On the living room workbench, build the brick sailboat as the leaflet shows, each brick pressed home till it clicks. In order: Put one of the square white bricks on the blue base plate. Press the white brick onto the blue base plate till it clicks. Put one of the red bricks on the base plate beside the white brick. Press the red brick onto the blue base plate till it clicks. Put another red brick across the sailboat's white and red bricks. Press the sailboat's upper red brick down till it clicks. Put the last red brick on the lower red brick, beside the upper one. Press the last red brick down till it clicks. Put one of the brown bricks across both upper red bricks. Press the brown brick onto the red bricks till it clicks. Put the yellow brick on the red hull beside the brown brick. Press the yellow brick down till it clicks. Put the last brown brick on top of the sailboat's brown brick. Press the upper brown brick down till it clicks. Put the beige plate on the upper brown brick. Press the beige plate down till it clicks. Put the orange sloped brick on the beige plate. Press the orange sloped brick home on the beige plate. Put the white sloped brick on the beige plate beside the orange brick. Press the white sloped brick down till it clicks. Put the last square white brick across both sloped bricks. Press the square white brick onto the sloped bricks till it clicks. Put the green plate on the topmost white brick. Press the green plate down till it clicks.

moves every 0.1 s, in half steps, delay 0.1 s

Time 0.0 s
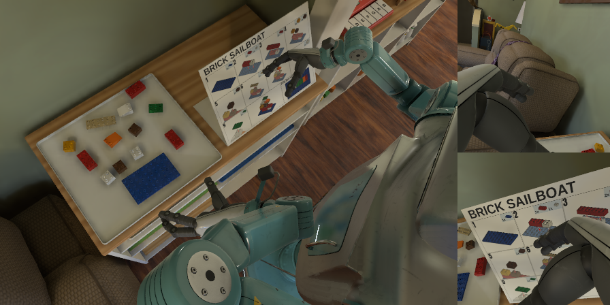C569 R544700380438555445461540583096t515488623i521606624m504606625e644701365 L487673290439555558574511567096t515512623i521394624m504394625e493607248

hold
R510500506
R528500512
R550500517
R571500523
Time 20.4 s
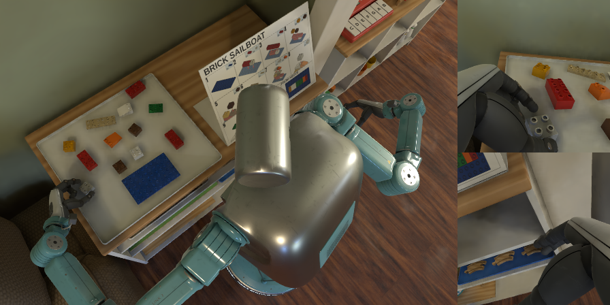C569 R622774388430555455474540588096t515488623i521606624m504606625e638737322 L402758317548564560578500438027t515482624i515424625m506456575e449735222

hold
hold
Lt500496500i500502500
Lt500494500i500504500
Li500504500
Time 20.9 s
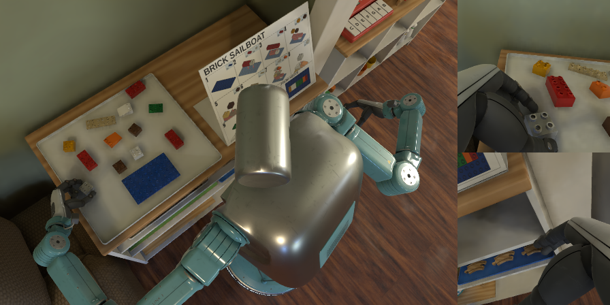C569 R622774388430555455474540588096t515488623i521606624m504606625e638737322 L403758317547564560579500438026t515481624i515424625m506456575e449735222

Lt500495500i500504500
Lt500496500i500504500
Lt500496500i500504500
Lt500496500i500504500
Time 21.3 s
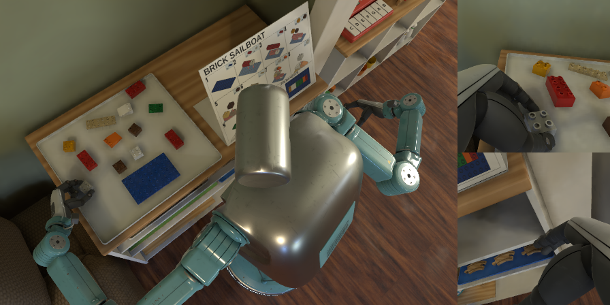C569 R622774388430555455474540588096t515488623i521606624m504606625e638737322 L403758317547564560579500438017t515475625i515429625m506456575e449735222

Lt500496499m500500499
Lt501490497i501510498m500500497
Lt501483495i502516495
Lt501483495i502517495m500500497
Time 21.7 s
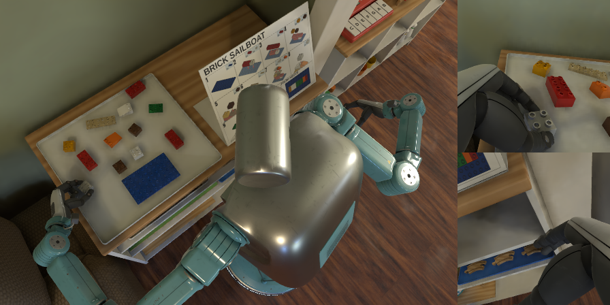C569 R622774388430555455474540588096t515488623i521606624m504606625e638737322 L403758317547564560579500438014t515473624i515431625m506456573e449735222

Lt501482495i502518495m500500497
Lm500500497
Lm500500497
Lt502482495m500500497
hold
L500490500m500500497
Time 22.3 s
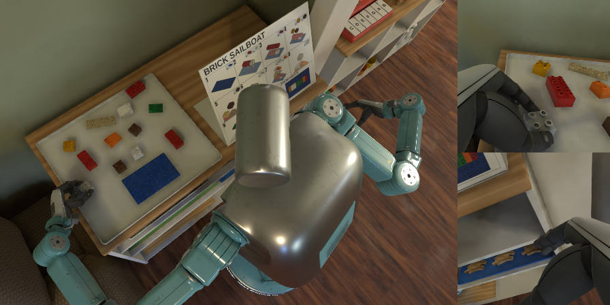C569 R622774388430555455474540588096t515488623i521606624m504606625e638737322 L403758317547564560579500438013t515472624i515431625m506456568e449735222

L500472500
L514460505500502500500m500500497
L543458512500508500500
L571466519500512500500
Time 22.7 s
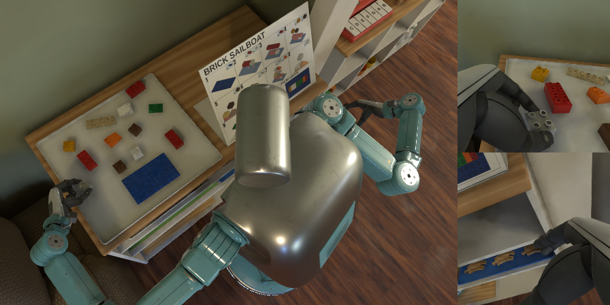C569 R622774388430555455474540588096t515488623i521606624m504606625e638737322 L404753317548564560578500438013t515472624i515431625m506456564e449733221

L593474524500514500500m500499499
L605482530500514500500
L609488530500512500500
L607494530502512500500
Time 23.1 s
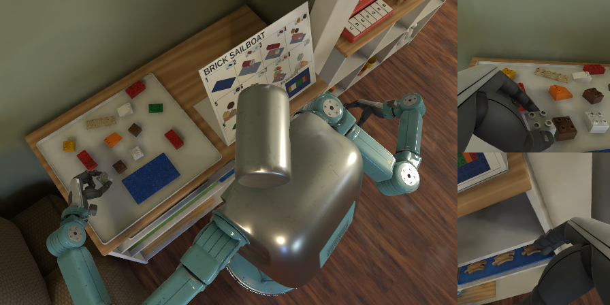C569 R622774388430555455474540588096t515488623i521606624m504606625e638737322 L422748322553565555572500431014t515472624i515431625m506455563e451725217

L607498528502512500500
L605502528500512500500
L601506528500514500500
L581516523500512498500
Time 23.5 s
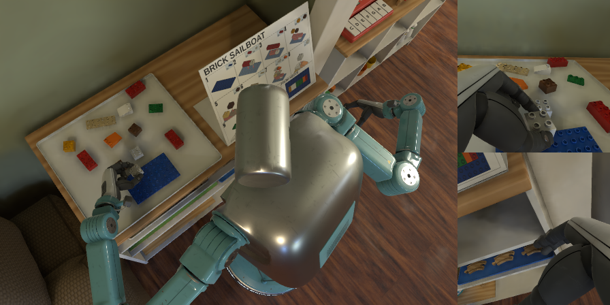C569 R622774388430555455474540588096t515488623i521606624m504606625e638737322 L445747328557565551566501425014t515472624i515431625m506455563e453727216

L553528514500508498500
L526532507502506500500
L510532502
L502522500500500500500
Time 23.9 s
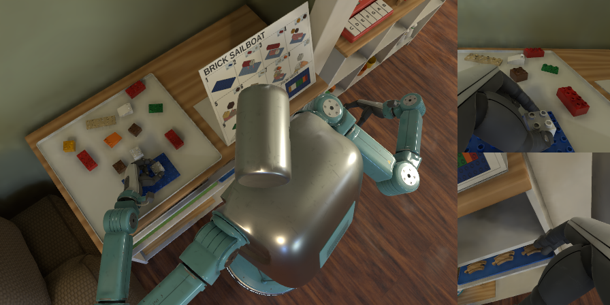C569 R622774388430555455474540588096t515488623i521606624m504606625e638737322 L458752331560564547561501421014t515472624i515431625m506455563e450717217

L500512500
hold
hold
hold
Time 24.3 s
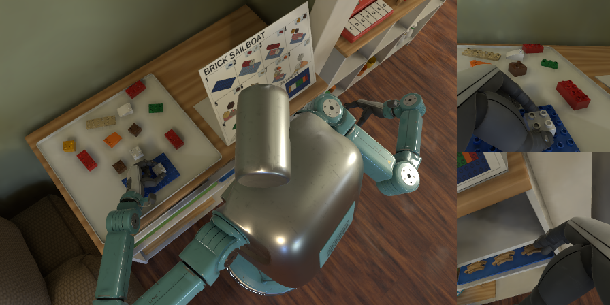C569 R622774388430555455474540588096t515488623i521606624m504606625e638737322 L458755332560564547561501421014t515472624i515431625m506455563e449713218

L498500500
L498502500502502500500
L498504500
L498504500
L500504500
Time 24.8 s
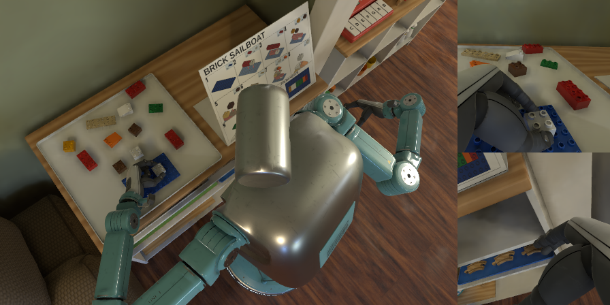C569 R622774388430555455474540588096t515488623i521606624m504606625e638737322 L458755332561564547560502420014t515472624i515431625m506455563e449713218

L500504500
L500504500
hold
hold
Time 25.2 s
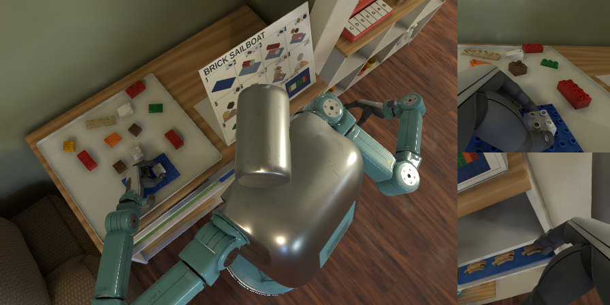C569 R622774388430555455474540588096t515488623i521606624m504606625e638737322 L457756332561564547560502420014t516472624i515431625m506455563e449713219

L502502498t500482495
hold
hold
hold
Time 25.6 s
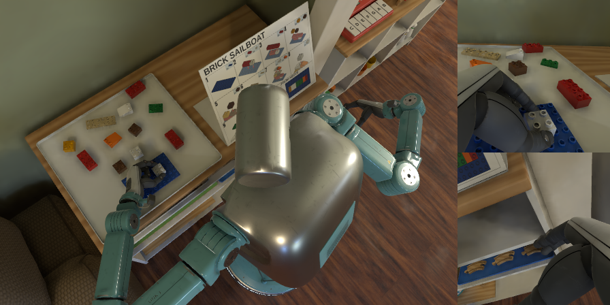C569 R622774388430555455474540588096t515488623i521606624m504606625e638737322 L458756331561564547560502420014t515472624i515431625m506455563e449714218

hold
Lt500491498i501509498
L502500500t500501500i500501500
Li500499500
L500498500t500502500i500499500
L500492500t500502500i500498500
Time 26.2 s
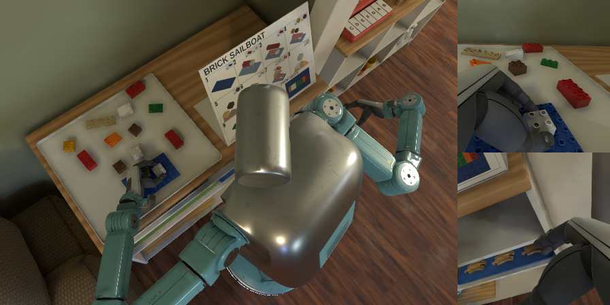C569 R622774388430555455474540588096t515488623i521606624m504606625e638737322 L458756331561564547560501420016t515474624i515429625m506455563e449714218

L500484498500502500500t500503500i500498500
L502476494496506498500t500503500i500497500
L502474490494510494500m500500501
L507482484492514492500t500503500i501500500m500501505
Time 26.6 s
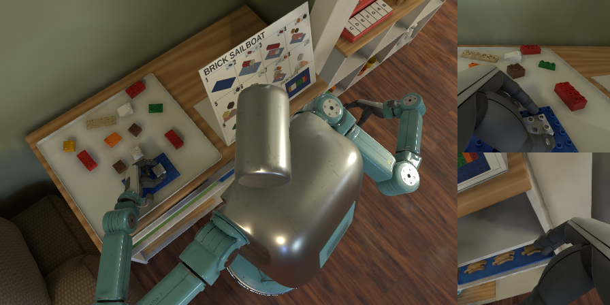C569 R622774387430555455474540588096t515488623i521606624m504606625e638737322 L458752330563564544558499419021t515477624i515426625m506455563e450716217

L511492478492514494500i500501500m500502507
L509500482492514494500i500501500m500502508e496490504
L502508492492512494500m500500506e483436517
L496518498494508496500m500499504
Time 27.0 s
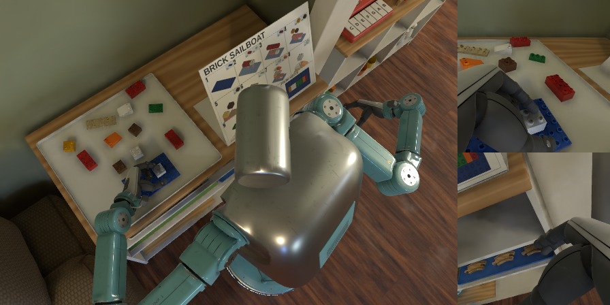C569 R622774387430555455474540588096t515488623i521606624m504606625e638737322 L460751326570563534549492413022t515479624i515427625m506457571e450717217

L498526498
L498528498
L500528498m500500501
L502526496
